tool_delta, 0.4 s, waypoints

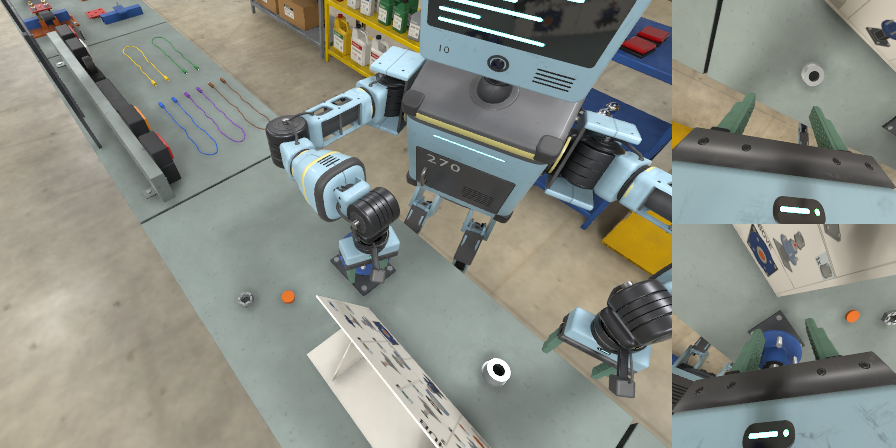R 67 705 399, 0 100 -1, -94 0 -33, 58. L 436 683 206, 1 100 0, -84 1 54, 76. Base. Camera 882, 0 80 60, 100 0 0

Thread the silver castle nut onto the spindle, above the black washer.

R462589508500500435500 L500501501 B500500500
